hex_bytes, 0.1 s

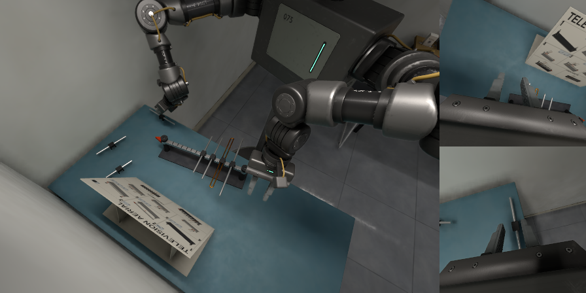R -230 777 726, -48 82 32, 55 0 84, 34. L 151 550 216, -13 94 -32, -93 -1 36, 34. Base. Camera 861, 6 83 55, 100 -8 0

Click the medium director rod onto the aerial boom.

7D380A87E800800800B07800800800800800800AFE800800800
